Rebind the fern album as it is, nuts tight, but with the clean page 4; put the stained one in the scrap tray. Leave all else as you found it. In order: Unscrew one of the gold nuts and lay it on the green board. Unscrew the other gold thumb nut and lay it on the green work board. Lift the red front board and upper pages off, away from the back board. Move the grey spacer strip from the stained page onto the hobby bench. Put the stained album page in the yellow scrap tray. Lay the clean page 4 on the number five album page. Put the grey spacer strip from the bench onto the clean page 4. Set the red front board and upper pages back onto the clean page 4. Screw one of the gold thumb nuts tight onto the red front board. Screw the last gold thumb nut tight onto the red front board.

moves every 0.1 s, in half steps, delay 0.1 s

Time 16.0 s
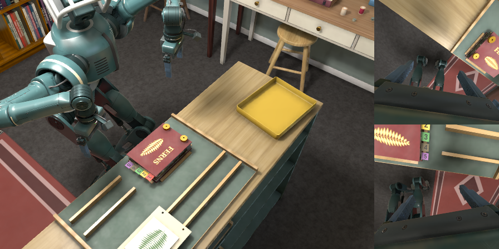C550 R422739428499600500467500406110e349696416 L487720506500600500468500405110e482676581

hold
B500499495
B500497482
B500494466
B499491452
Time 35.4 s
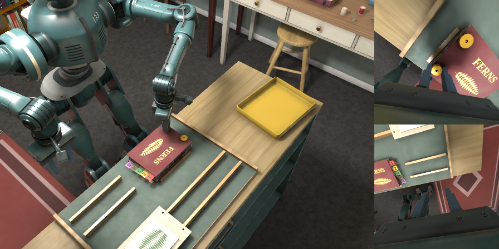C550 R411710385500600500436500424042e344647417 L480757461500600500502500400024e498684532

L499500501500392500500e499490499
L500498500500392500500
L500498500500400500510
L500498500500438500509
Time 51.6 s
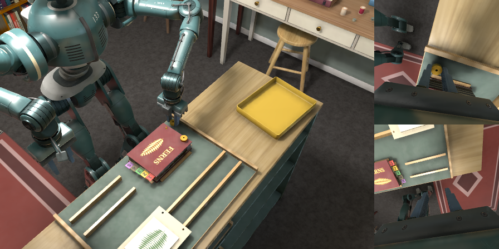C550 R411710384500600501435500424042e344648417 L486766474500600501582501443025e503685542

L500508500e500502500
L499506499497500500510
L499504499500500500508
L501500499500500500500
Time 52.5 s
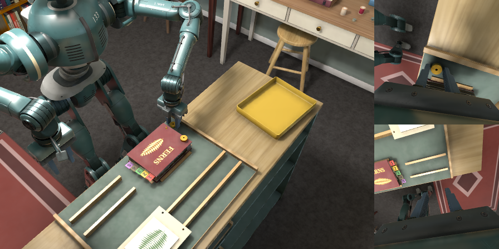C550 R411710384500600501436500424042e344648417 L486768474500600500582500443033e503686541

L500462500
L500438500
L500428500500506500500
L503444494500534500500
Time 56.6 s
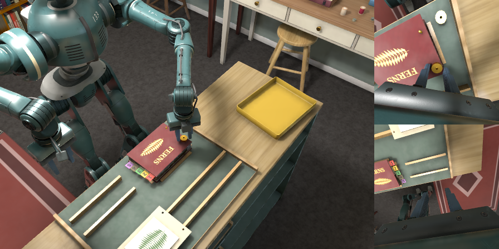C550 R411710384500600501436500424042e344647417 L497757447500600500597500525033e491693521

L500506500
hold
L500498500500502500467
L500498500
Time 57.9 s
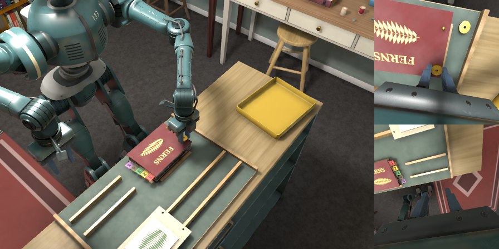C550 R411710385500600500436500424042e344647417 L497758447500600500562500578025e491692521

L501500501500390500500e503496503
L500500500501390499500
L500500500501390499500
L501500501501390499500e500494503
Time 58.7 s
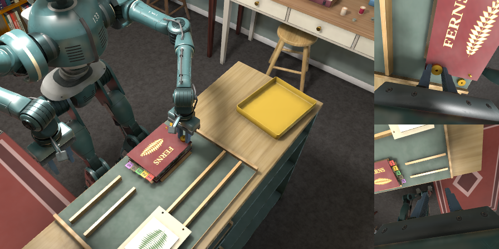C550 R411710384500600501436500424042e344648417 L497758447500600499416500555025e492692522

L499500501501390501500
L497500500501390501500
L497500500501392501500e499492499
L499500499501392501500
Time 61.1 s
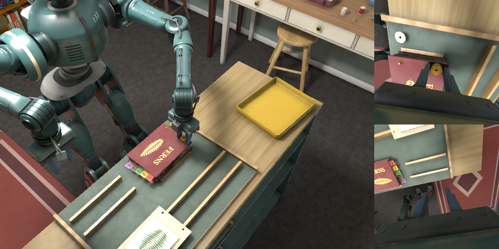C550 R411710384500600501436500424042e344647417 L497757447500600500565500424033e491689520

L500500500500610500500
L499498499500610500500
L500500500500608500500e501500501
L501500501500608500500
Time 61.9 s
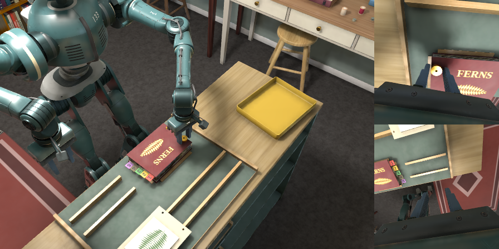C550 R411710384500600501435500424042e344647417 L497757447501600500413500451033e491690521

L500500500500610500500
L500502500500608500500e500500500
L500500500500608500500
L500498500500610500500
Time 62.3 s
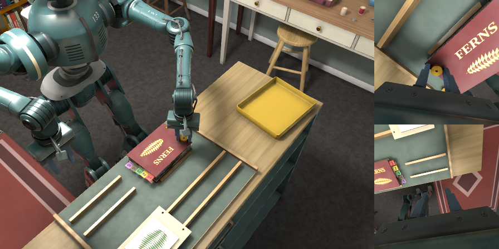C550 R411710384500600500436500424042e344647417 L497757447500600500402500522033e491691521

L500500500500610500500
L500500500500608500500e500498500
L501502501500608500500
L500500500500610500500
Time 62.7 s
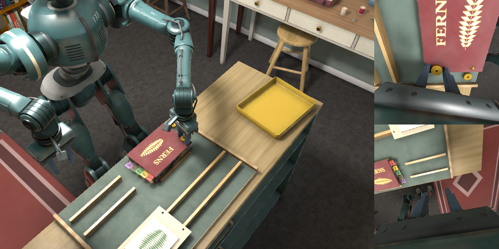C550 R411710385500600501436500424042e344647417 L497757447500600500450500587033e491692521

L500500500500610500500e500502500
L500500500500608500500
L500500500500608500500
L500500500500608500500e500498500
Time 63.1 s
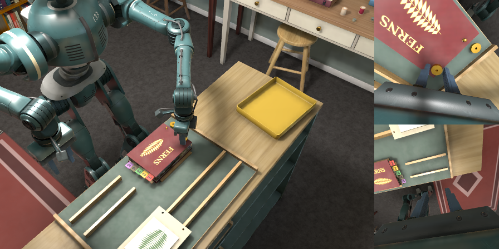C550 R411710384500600500436500424042e344647417 L497757447500600500540500591033e491693521

L500500500500608500500
L500500500500610500500
L499500501499602501500
L500500500499562501500
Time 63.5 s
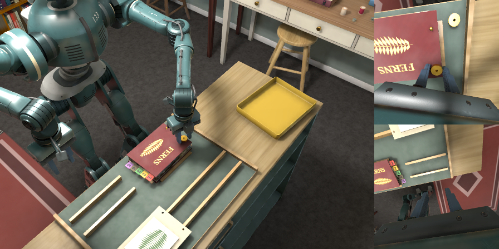C550 R411710384500600501436500424042e344647417 L497757447500600500594500534033e492694521

L501500501500522500500
L500500500e498492496
Re501500499 L500500500500500500467
hold
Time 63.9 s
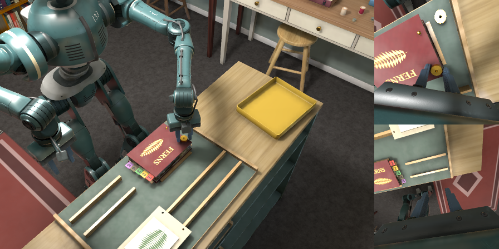C550 R411710385500600500436500424042e344647417 L497757447500600500597500524032e492693521

hold
hold
hold
hold
hold
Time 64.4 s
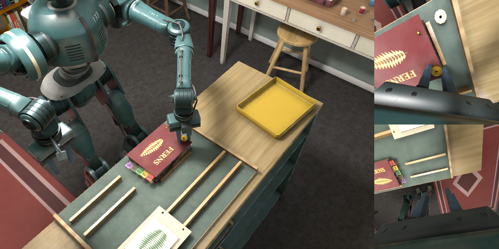C550 R411710384500600501436500424042e344647417 L497758447500600500597500524025e492693521

L501496499500452500500
L501496499500406500500e500496500
L501498499500392500500
L501498499501392499500e497490497
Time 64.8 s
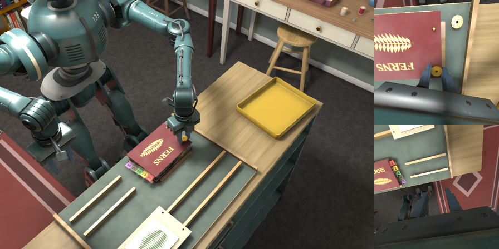C550 R411710384500600501435500424042e344648417 L497758447499600500570500572025e492693521

L501498499501390499500
L501498499500392497500
L501498499499392499500
L501498499500390500500e500494497
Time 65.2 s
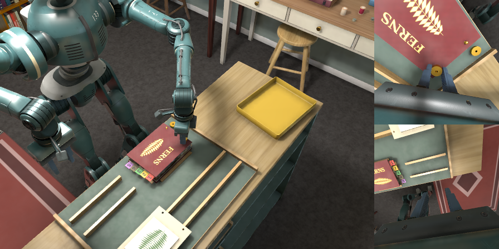C550 R411710385500600501436500424042e344647417 L497757447500600500494500600025e491693521

L501498499500390500500
L501498499500390500500
Re500500500 L501498499500392500500e499496499
L501498499500392500500
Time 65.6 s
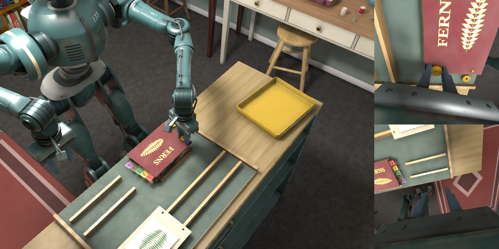C550 R411710384500600501436500424042e344647417 L497757447500600500429500570025e491692521

L501498501500392500500
L501498501500390500500e501494501
L500498500500390500500
L500498500500392500500
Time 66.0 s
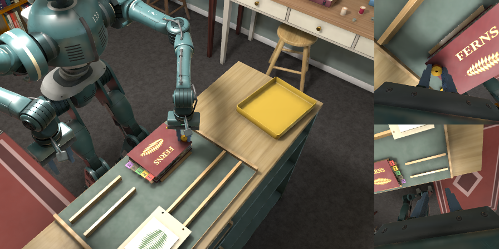C550 R411710384500600501435500424042e344648417 L497757447501600500401501484025e491691521

L500498500499392501500e501494499
L500498500499390501500
L500496500500390500500
Re499500501 L500496500499392501500e500494500
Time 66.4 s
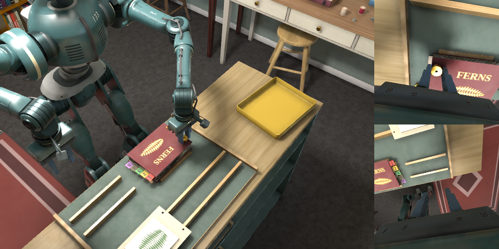C550 R411710384500600501436500424042e344647417 L497757447501600500445501417025e491691521

L500498500499392501500
L500498500499392501500
Re500500500 L500498500499390501500e500494500
L500498500499390501500
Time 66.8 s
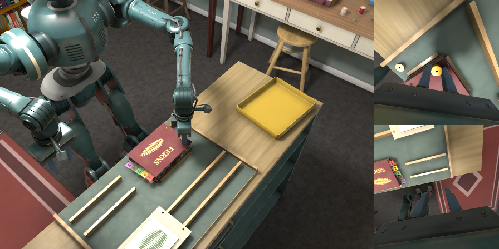C550 R411710384500600501436500424042e344647417 L497758447500600500524500403025e491689521

L500496500500392500500
L500496500500392500500e500494503
L500496500500390500500
L499496499499398499510
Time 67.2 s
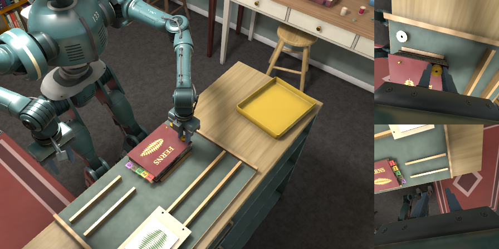C550 R411710384500600501436500424042e344647417 L497757447500600501583500444025e491689520

L499498499497438500508e501492499
L500500500499478501500
hold
L499502501500508500500
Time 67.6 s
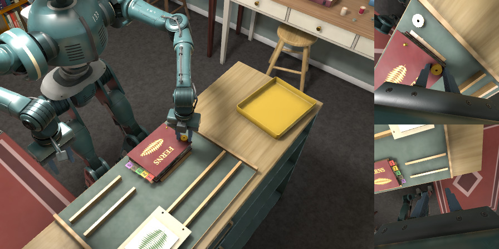C550 R411710384500600501436500424042e344647417 L497757447500600500598500479033e491687520

L499500501500546500500
L500500500500588500500
L501502501500606500500
L501502501500608500500e500502503
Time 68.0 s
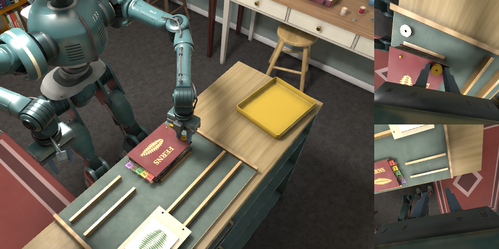C550 R411710384500600501436500424042e344647417 L497757447500600500572500431033e491689521

L500500500500608500500
L499498499500608500500
L500500500500610500500e501504501
L500500500500610500500
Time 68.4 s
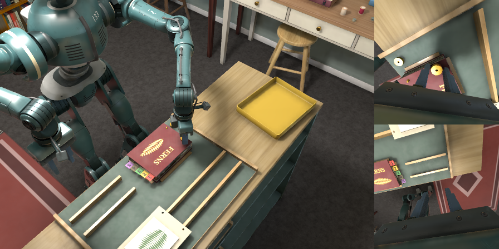C550 R411710384500600501436500424042e344647417 L497757447500600500497500400033e491690521

L500500500500608500500
L500500500500608500500e501500501
L500500500500610500500
L500500500500608500500
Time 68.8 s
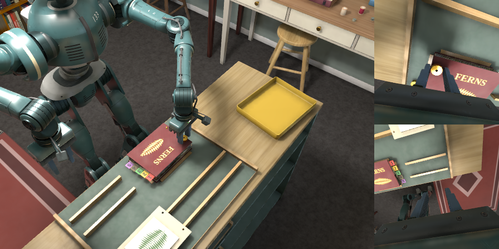C550 R411710384500600501435500424042e344647417 L497757447500600500432500427033e492690521

L500500500500610500500e501500499
L501500501500610500500
L500500500500610500500
L500500500500608500500
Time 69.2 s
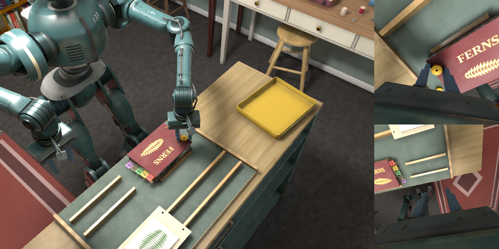C550 R411710384500600501436500424042e344648417 L497757447500600500400500502033e492691521

L500500500500608500500e500502500
L500500500500608500500
L500500500500608500500e500500500
L500500500500610500500
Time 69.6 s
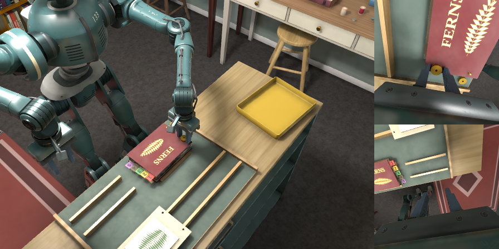C550 R411710385500600501435500424042e344648417 L497757447500600500441500581033e492692521

L501500499500610500500e499496501
L500500500500608500500
L500500500500610500500
L500500500500610500500
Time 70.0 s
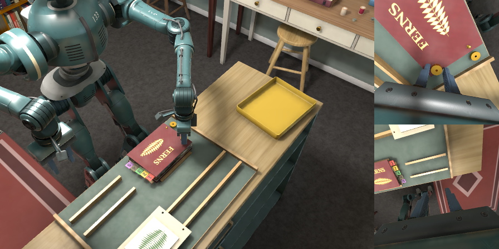C550 R411710385500600500436500424042e344647417 L497757447500600500510500599033e492692521

L500500500500610500500e500500500
L500500500499608501500
L500500500499608501500
L500502500500600500500e500500503
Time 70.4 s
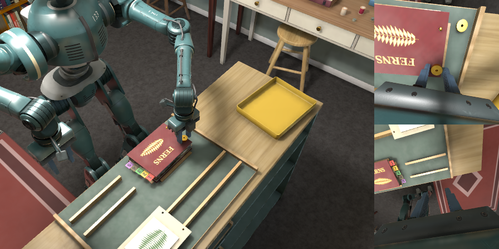C550 R411710385500600501436500424042e344647417 L497757447500600500586500551033e492693521

L500500500500562500500
L500498500500522500500
hold
L500500500500500500467
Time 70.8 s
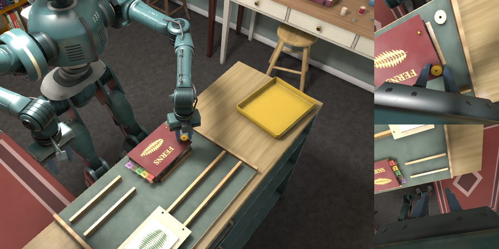C550 R411710385500600501436500424042e344647417 L497757447500600500597500525033e492693521

hold
hold
hold
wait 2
L500500500500454500500
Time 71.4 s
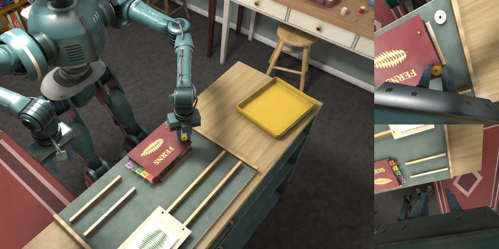C550 R411710385500600501436500424042e344647417 L497757447500600500597500525025e492693521

L500500500500408500500
L500500500500392500500e500496497
L500500500500390500500
L500500500500390500500
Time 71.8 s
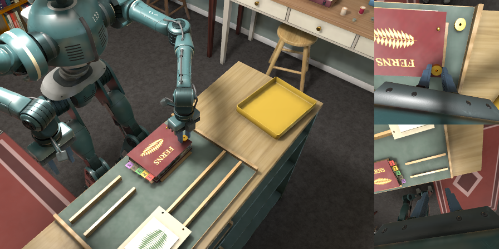C550 R411710385500600500436500424042e344647417 L497757447500600500562500578025e492692522

L500500500501390499500e498496496
L500500500501392499500
L500500500500392500500
L500500500501390501500e498494496
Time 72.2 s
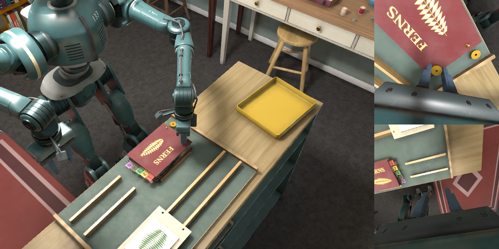C550 R411710385500600501436500424042e344647417 L497757447500600499484501599025e492692522

L500500500501392501500
L500500500501392501500
L500500500501392501500
L500500500501390501500e499496499
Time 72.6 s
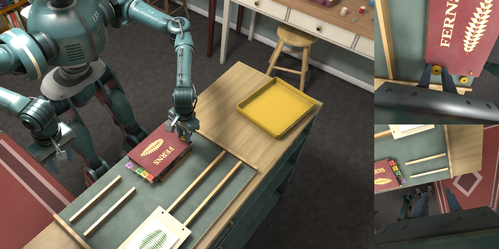C550 R411710384500600501436500424042e344647417 L497757447500600500416500555025e492692521

L500500500501390501500
L500500500501390501500
L500500500501390501500e499494499
L500500500500392500500
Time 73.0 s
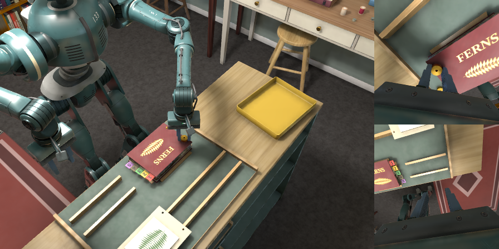C550 R411710384500600501436500424042e344647417 L497757447500600500401500485025e492691521

L500500500500392500500
L500500500500390503500e500498497
L500500500500392503500
L500500500500392500500
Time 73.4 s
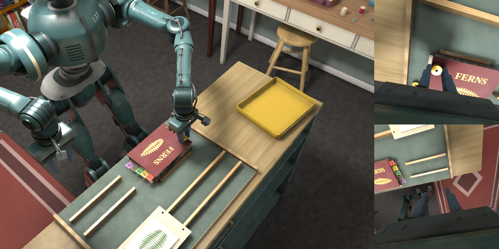C550 R411710385500600500436500424042e344647417 L497757447500600500454500411025e491690521

L500500500500392500500e501494501
L500500500499392501500
L500500500499390501500
Re501500501 L500500500500390500500e500492500
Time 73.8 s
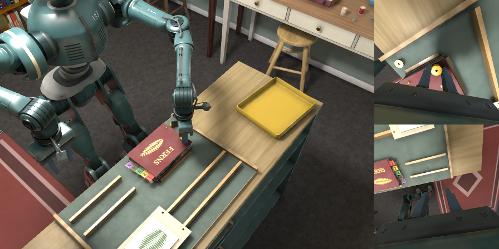C550 R411710385500600501436500424042e344647417 L497757447500600500534500406025e491690521

L500500500500392500500
L500500500500392500500
L500500500500400500510e499492501
L500500500500438500508
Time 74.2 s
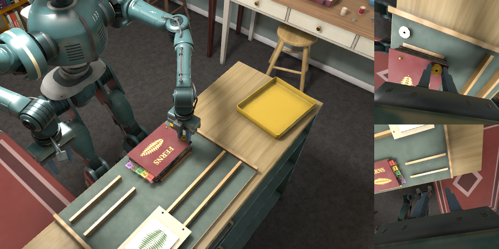C550 R411710385500600501436500424042e344647417 L497757447500600500592500461025e491688521

L500500500500478500500
L500498500500496500500
L500498500500508500500
L500500500500546500500
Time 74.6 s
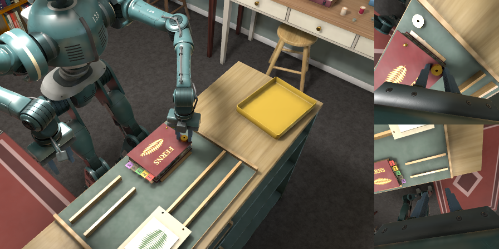C550 R411710384500600501436500424042e344647417 L497757447500600500598500478033e491687521

L500500500500588500500
L500500500500606500500e500504500
L500500500500608500500
L500502500500608500500
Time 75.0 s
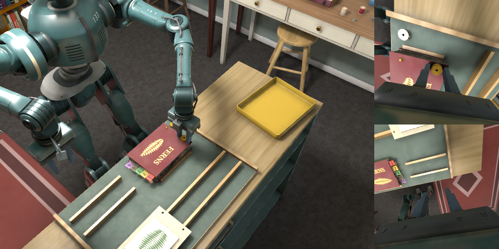C550 R411710385500600500436500424042e344647417 L497756447500600500565500424033e491689521

L500502500500610500500e499502501
L500500500500608500500
L500498500500608500500
L500500500500610500500
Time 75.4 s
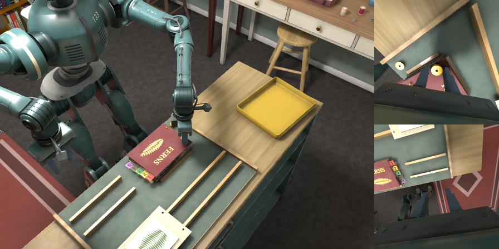C550 R411710385500600501436500424042e344647417 L497757447500600500487500401033e491690521

L500500500500608500500e501500501
L500500500500608500500
L500500500500608500500
L500502500500610500500e501500499
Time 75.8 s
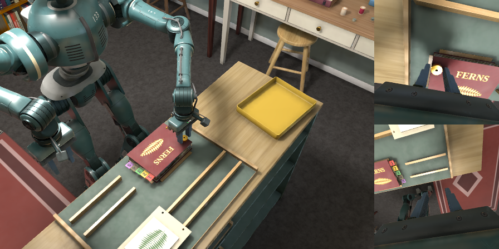C550 R411710384500600501436500424042e344647417 L497757447500600500418500443033e492691521

L500500500500610500500
L500498500500608500500
L500500500500608500500
L500502500500608500500e500500500
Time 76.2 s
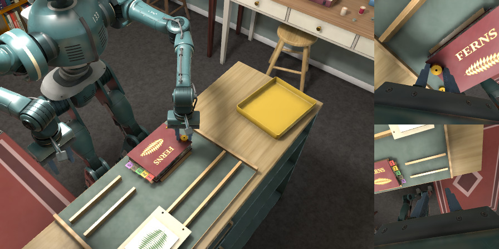C550 R411710384500600501435500424042e344647417 L497757447500600500401500512033e492691521

L500500500500610500500
L500498500500610500500
L500500500500608500500e500500500
L501500501500608500500
